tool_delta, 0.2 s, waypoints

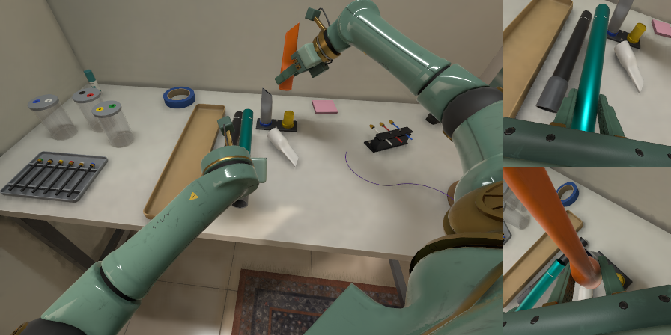R 90 314 630, -62 72 32, 62 19 77, 36. L -21 414 392, 6 68 73, 100 -3 -5, 31. Camera 488, 0 73 68, 100 0 0

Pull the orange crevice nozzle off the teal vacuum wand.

R474524521491507486464 L477505523501492498469
